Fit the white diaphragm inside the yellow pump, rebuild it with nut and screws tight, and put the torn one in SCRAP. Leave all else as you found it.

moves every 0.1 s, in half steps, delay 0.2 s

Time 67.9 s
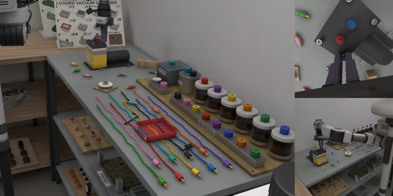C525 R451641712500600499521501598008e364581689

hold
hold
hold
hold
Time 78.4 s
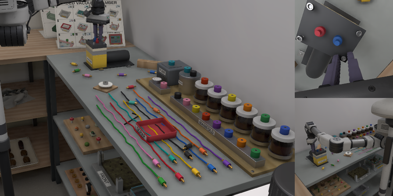C525 R441643731501600499410501543015e362596691

R500500500500476500500
R500500500500436500500
R500500500500404500500
R500500500500392500500
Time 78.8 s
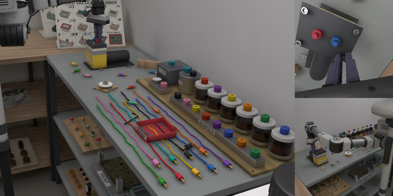C525 R441643731500600499409501540009e362596691

R498500499500390500500e502500501
R500500500500390500500
R500500500500390500500
R500500500500388500500
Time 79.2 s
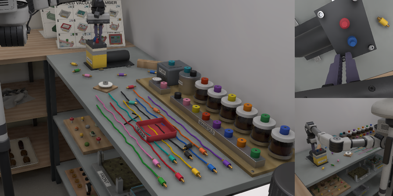C525 R441643731500600500407500462008e362595691

R500500500500388500500
R500500500500390500500
R500500500500390500500
R500500500500388500500e498500499
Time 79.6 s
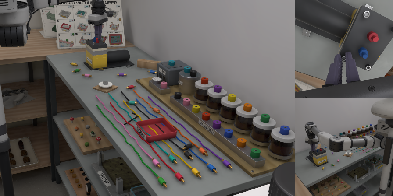C525 R441643731500600499466499406008e362594691

R500500500500388500500
R500500500500390500500
R499500502501390498500
R499500502501390498500
